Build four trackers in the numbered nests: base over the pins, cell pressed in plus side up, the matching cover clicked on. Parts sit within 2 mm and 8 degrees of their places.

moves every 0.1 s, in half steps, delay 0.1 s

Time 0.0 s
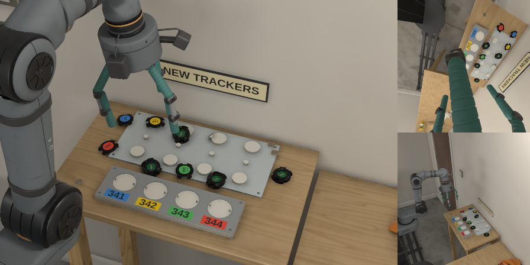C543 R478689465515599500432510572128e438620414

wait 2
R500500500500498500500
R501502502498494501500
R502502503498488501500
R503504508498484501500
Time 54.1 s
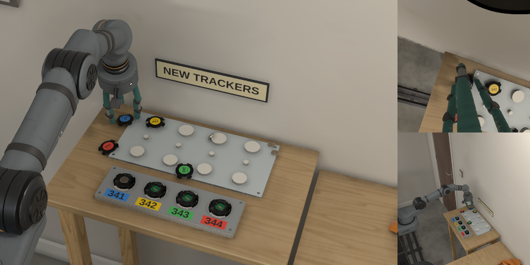C543 R452768558500597525572483567055e438681485

hold
hold
R500490500
R500474500
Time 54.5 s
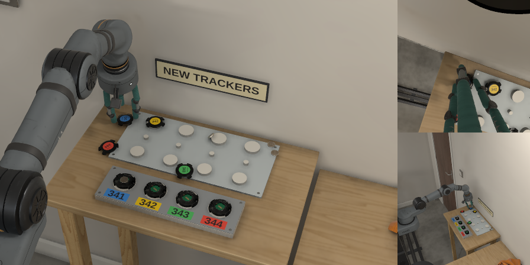C543 R452768558500597525572483567052e438681485

R502460489498512501500
R504456471495532503500
R506462452494550502500
R507478437494560502500
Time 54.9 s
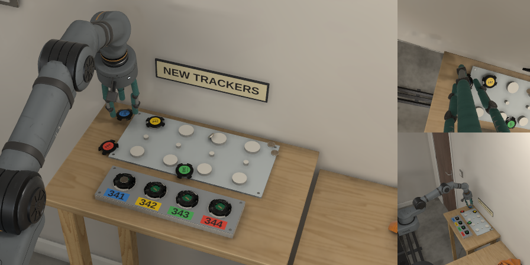C543 R453760554502597523582485555052e435669482

R509490428493564500500e467448474
R509498426493566500500
R508500427494566499500
R509500426495566496500
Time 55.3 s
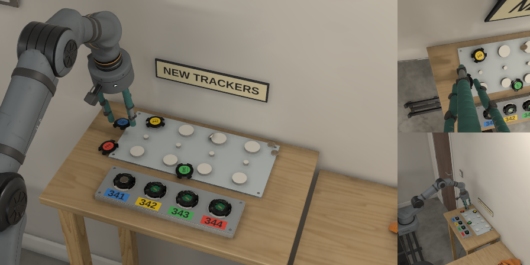C543 R454758541510598517598488517052e431661478

R511500424497566495500
R511500424498566494500
R509500426500566493500
R509500426502566492500
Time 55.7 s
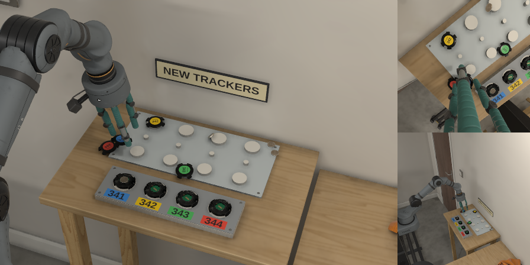C543 R457758525518598509594485468052e425654472

R511500427503566491500
R511502427505564489500
R511502427505562489500
R510504430506560488500
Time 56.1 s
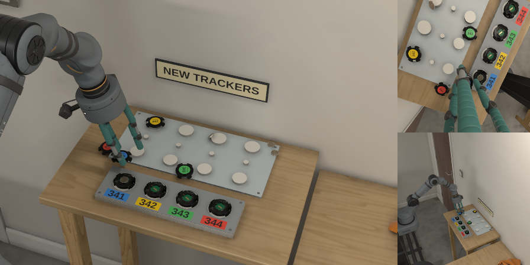C543 R459758509527596502567483428052e420650465

R507508444506552488500
R506516462503538491500
R502516479501522494500
R503508493501510497500
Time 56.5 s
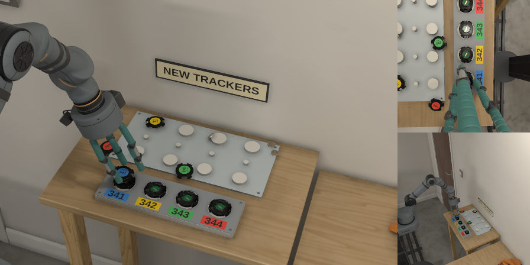C543 R460760497533594495534484407052e417650461

hold
R500500500
hold
R501504502499498498500
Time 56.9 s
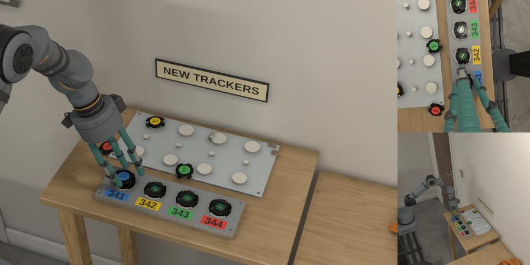C543 R460761496534594494530484406052e417651461

R502508503497498499500
R501512504497498499500
R501514502
R500512500
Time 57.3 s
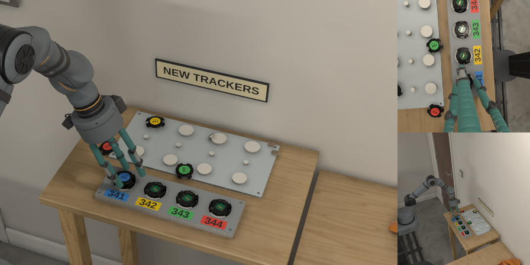C543 R461762496534594493531482407052e417653463

hold
R500502500
hold
hold
R500502500500500500509
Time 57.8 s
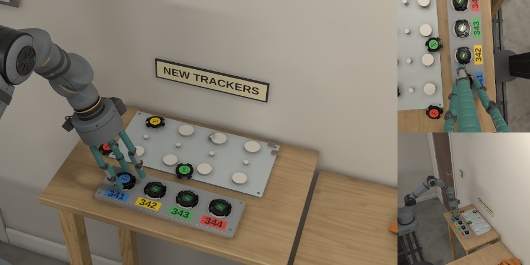C543 R460764496534594493531482407052e417654463

hold
hold
hold
R500496500
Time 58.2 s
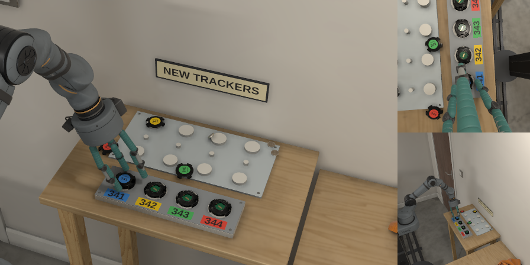C543 R460764496534594493531482407061e417654463

R500488500
R497490499502500511500
R493500500506500530500e541488489
R491508501508500543500
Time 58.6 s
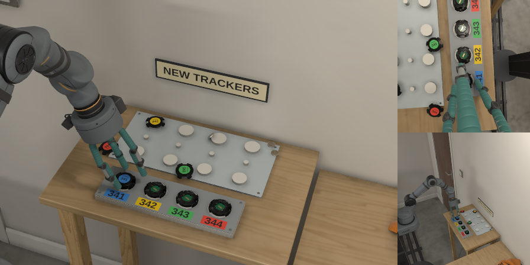C543 R460762496532595494531483407061e418652462

R491510501508500548500
R492508503507500539500
R495504503
R496502501502500506500
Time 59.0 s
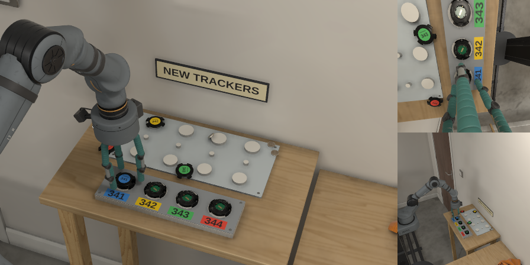C543 R458764497501600499534499406061e432651461

hold
hold
R503500501500500500460
R502500499500500500460
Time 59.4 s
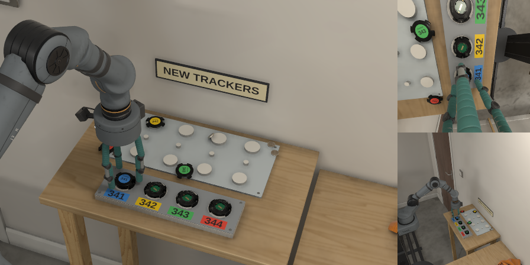C543 R458764497500600500534500406061e433651461

R500500500500500500460
R500500500500500500460
R500500500500500500460
R500500500500500500464
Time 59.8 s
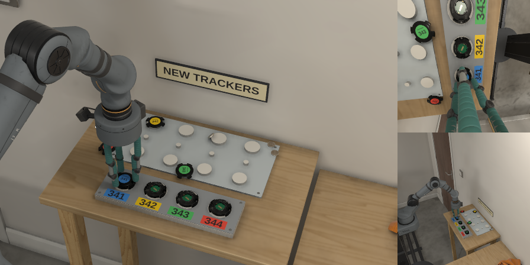C543 R458764497500600500534500406036e433651461

hold
hold
hold
hold
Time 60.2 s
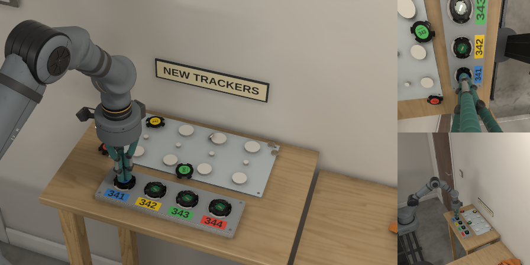C543 R458764497500600500534500406002e433651461

R500506500
R500512500
R500514500
R500516500
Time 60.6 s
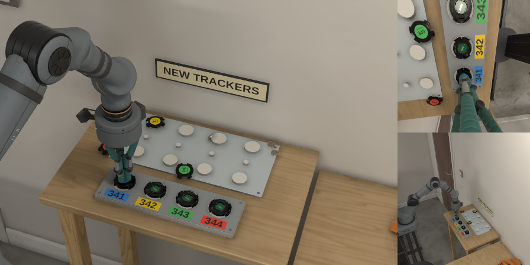C543 R458765497500600500534500406002e433652462

R500522500
R500526500
R500528500
R500530500
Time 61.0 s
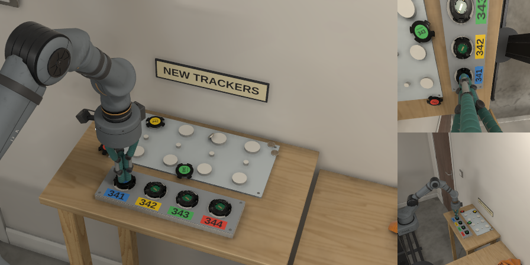C543 R458765497500600501534500406002e433652462

hold
hold
R502500503
R501496502
R500498500500500500500
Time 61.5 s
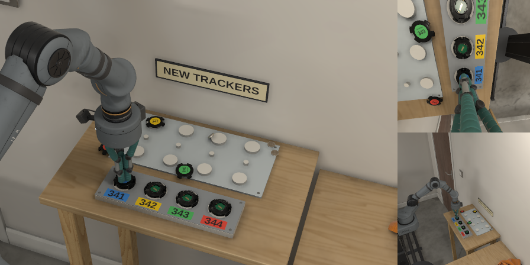C543 R458765497500600500534500406002e433652462

hold
hold
hold
hold
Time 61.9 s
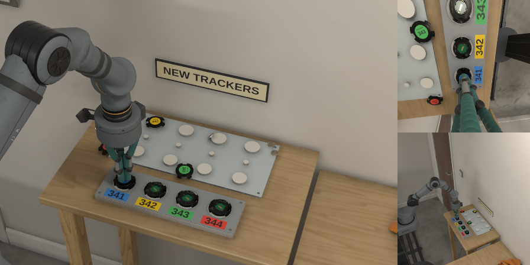C543 R458765497500600500534500406002e433651461

hold
R508486502502498499528
R522474507503494498500
R550480516504484495500
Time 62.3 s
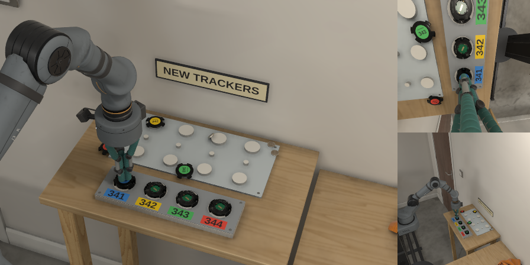C543 R459764497501600501535500406003e433651461

R580490525507476493500
R602498532509472492500
R609500534509470489500
R609500534510468486500
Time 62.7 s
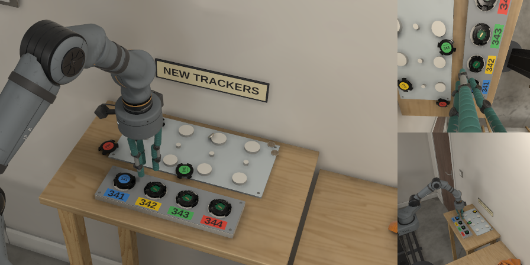C543 R474761502505600505549502413030e441651461

R609500534511468485500
R610500536511468485500
R610500536509468484500
R611500535508470483500
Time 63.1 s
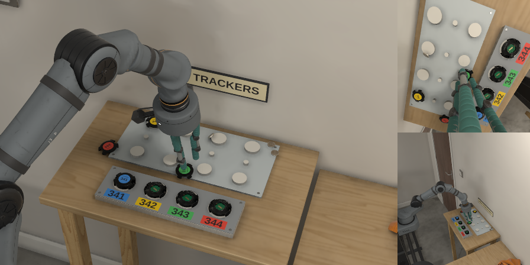C543 R498761509513598514569501427030e454657462

R609500534508470483500
R609500534508468483500
R610500536509468482500
R611500535508470480500
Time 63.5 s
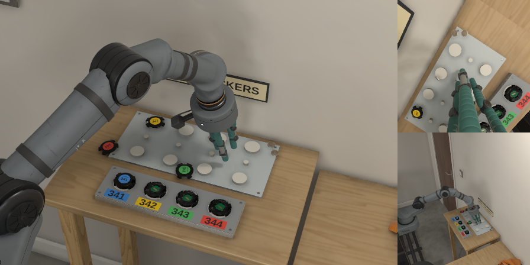C543 R525761517521595523585493448030e472667463

R610500536505472479500
R605502537505472479500
R596508534505474482500
R569520523504480485500
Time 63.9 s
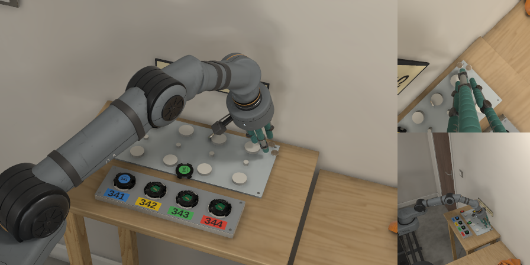C543 R548761524529591531593482467030e486683462

R541530513505486489500
R515522511
hold
hold
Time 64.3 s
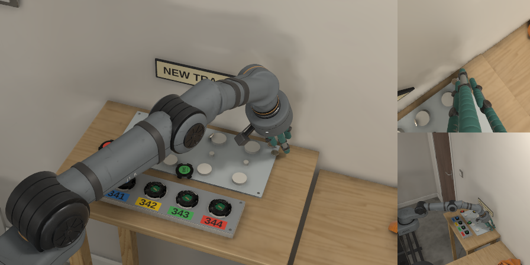C543 R555765526531588534594477474030e490691460

hold
R500488500
R500478500
R499472498
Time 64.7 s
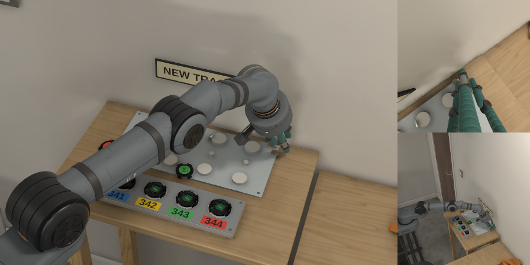C543 R555764527532588535594477474030e490690460

R498474497
R496484498
hold
hold
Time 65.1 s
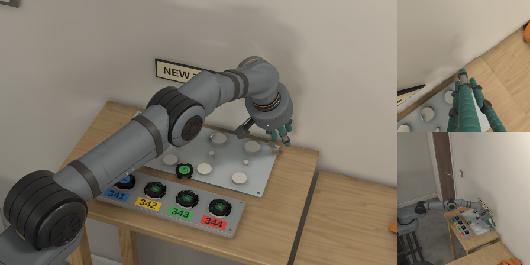C543 R555759526532588535594477474030e489685460

hold
B500497500
B500488500
B500474500
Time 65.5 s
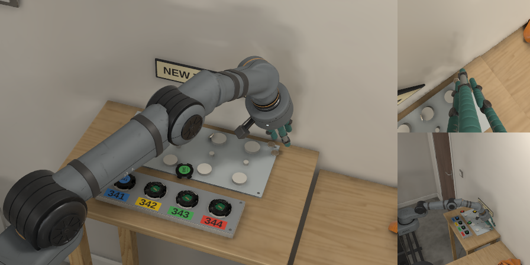C543 R555759526532588535594477474030e489685460

B500461500
B500450500
B500443499
B500439499
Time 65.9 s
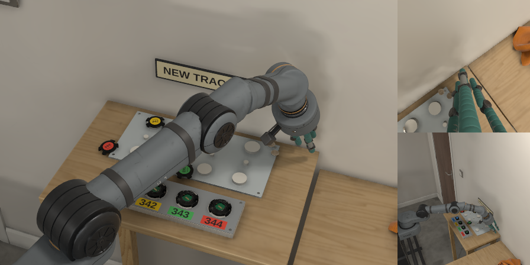C543 R576759519532588535594477474030e510685453

B500438500
B500440500
B500445500
B500453500
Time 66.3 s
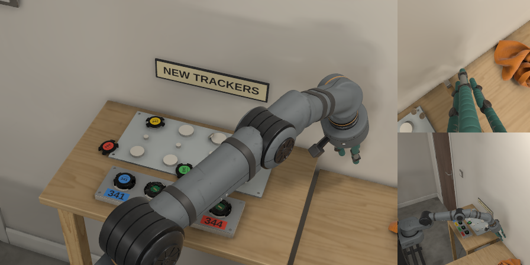C543 R601760510532588535594477474030e535685444

B500464500
B500477500
B500491500
R497498502499500498500
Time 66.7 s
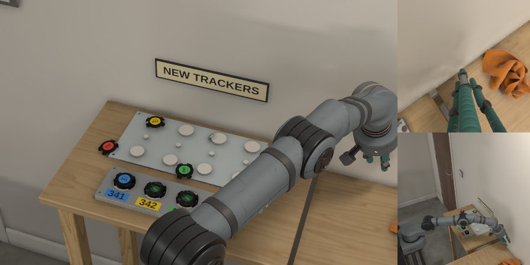C543 R612760506531588535594477474030e545685440

hold
hold
hold
hold
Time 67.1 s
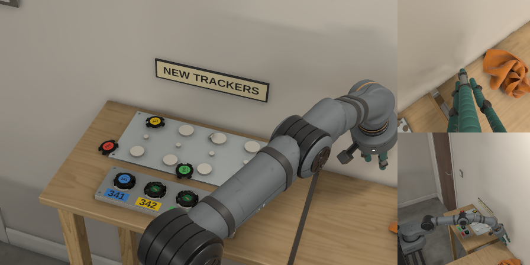C543 R611759506532588535594476474030e545686441

hold
hold
R489490502
R476482507498502501500
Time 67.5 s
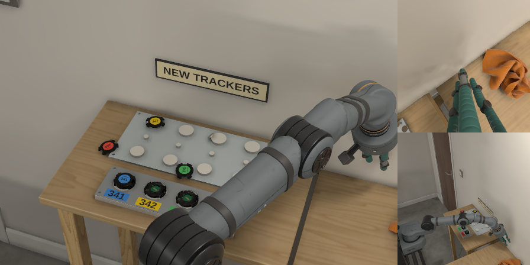C543 R611759506532588535594476474030e545686440

R448484519498506504500
R423492526495510506500
R406498533493510507500
R400500535493512507500
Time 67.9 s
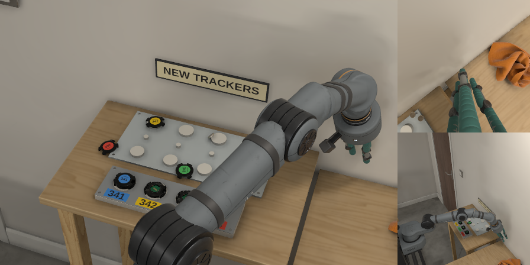C543 R598756511530590531593479470030e538679444

R399500533495512506500
R398500532495512506500
R399500533493512507500
R401504532492512506500
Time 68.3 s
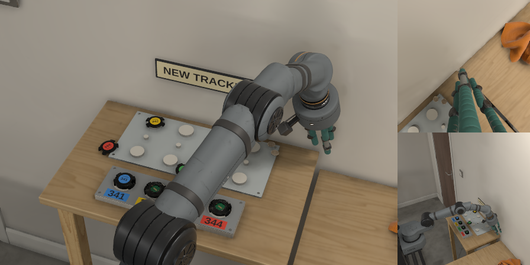C543 R574756519528593524591483461030e521675454

R410518531492510506500
R421532526495508506500
R454542515496506505500
R482542505498504501500
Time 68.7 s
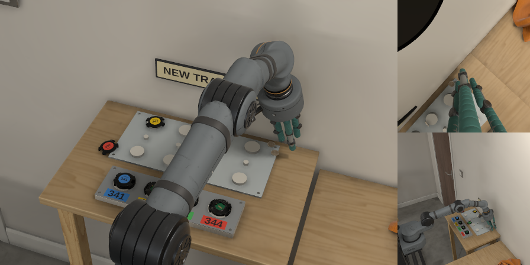C543 R557762525526595518589484456030e512681460

R500526500500502500500
R500508500
hold
hold
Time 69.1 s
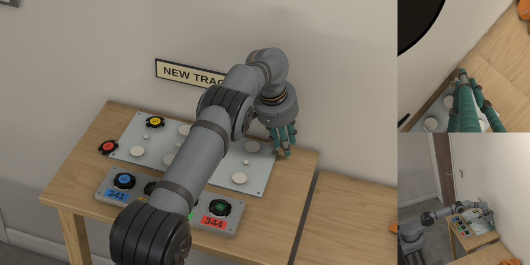C543 R557766525526595518588484455030e512683460

R501500502500500500482
hold
hold
hold
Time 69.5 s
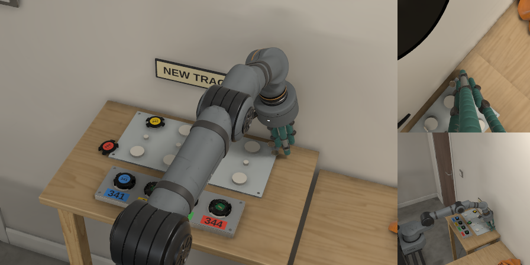C543 R557766525526595518588484455015e512684460

hold
hold
hold
R501502504
R502506506
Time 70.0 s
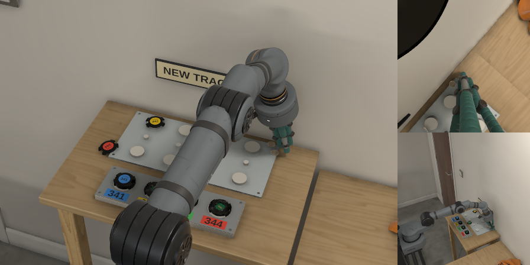C543 R557766525526595518588484455012e512684460

R501508504
R501508502
R500512500
R498516501
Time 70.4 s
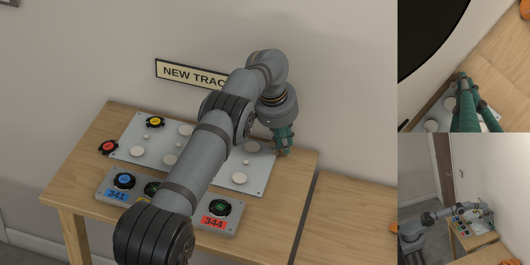C543 R557768526526595518588484456012e513687460

R492512496
R483504490
R473500482
R469500480e469460497
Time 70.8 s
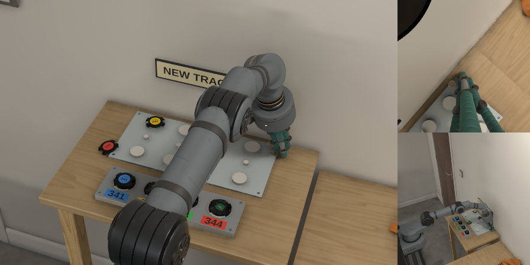C543 R555769524526595518588485456012e511684460

R470500477e471462496
R469500476498500501500e474466494
R469500476e474468491
R468500478e473474492
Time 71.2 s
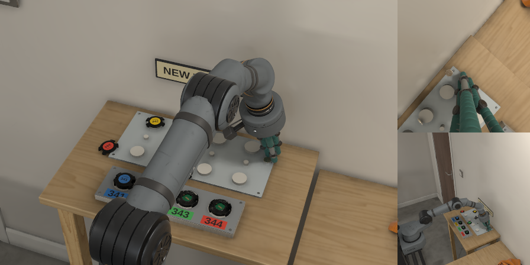C543 R548769520525595518588485456012e505676459

R468500478500500500500
R469500480
R476500483
R484500487
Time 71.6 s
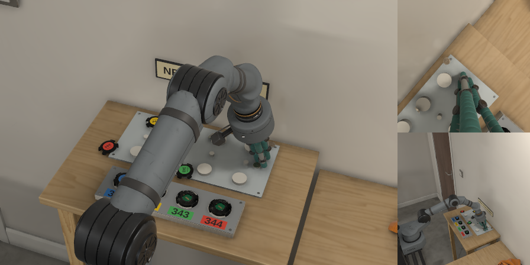C543 R541769515525595518588485456012e498669457

R491500494
hold
hold
hold
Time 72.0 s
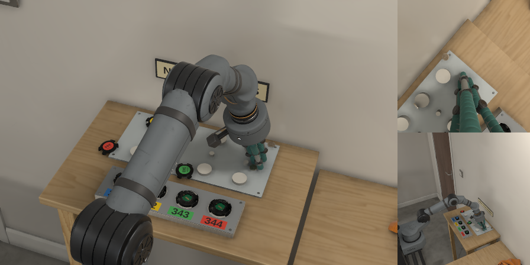C543 R540769514525595518588485456012e497668457

R500486500500500500516
R500474500498496501500
R496478498491484504500
R495490493482470510500
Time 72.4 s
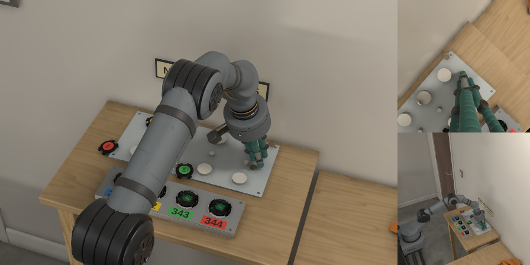C543 R539766514523596517591485461025e498666456

R494500495479458515500
R493502493478452518500
R490502492481452518500
R488502494484456516500
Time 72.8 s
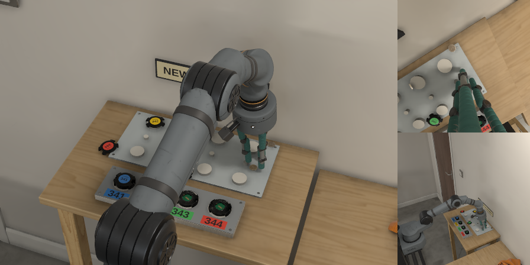C543 R538766512510599507599490490028e505669458

R492504496487466514500
R496506498492476510500
R500504500497488507500
hold
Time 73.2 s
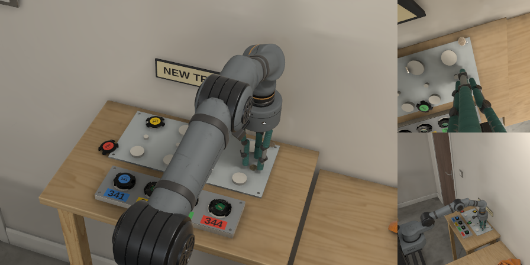C543 R537766512501600501599499514028e511677459

hold
hold
R499510498
R498518497499500498500
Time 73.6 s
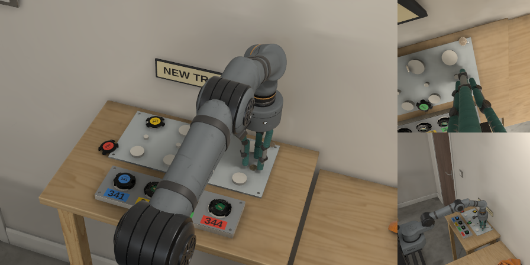C543 R537766512500600501599500514028e512678459

R499520498
R500516500
hold
hold
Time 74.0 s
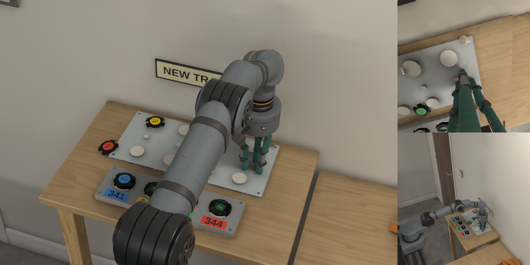C543 R536770511501600500599499514028e512680460

R500502500
R500504500
hold
hold
R502504499500500500484
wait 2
